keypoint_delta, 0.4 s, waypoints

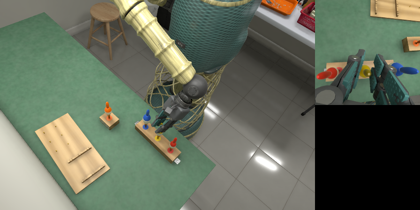R 109 768 417, -42 88 -23, -47 1 88, 21. Base. Camera 1735, 11 82 56, 99 -13 0

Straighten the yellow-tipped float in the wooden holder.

R502499498499500499499500499 B500500500
